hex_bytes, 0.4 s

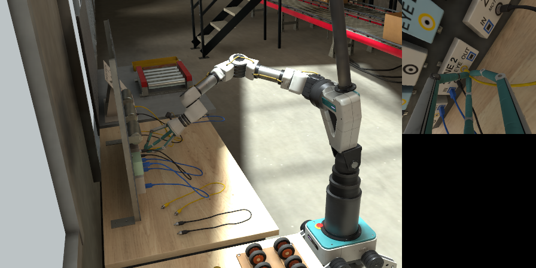R -310 895 1760, -83 52 -19, 50 86 12, 3, tips 0 -6 197, 9 3 199, -7 4 199. Base. Camera 986, -3 43 90, 100 7 0

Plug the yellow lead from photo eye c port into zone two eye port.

7F67EB8349517FF7FCFFF800800800800800800800800800800800800
